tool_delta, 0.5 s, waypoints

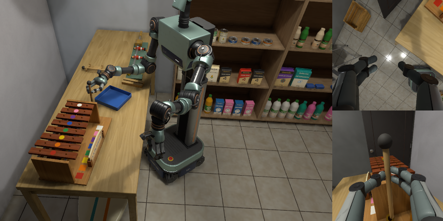R -412 1021 1272, -34 0 -94, -94 0 34, 8, tips 0 -12 145, 12 13 147, -12 13 146. L -8 954 750, -10 98 -19, -51 11 85, 46, tips 0 32 145, 12 -31 146, -12 -31 146. Base. Camera 1260, 4 67 74, 100 -5 0

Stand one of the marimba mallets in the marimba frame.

R490495503500500500492t500508496i500492497m500494498 L500500500500500500500t500500500i500500500m500500500 B500500500
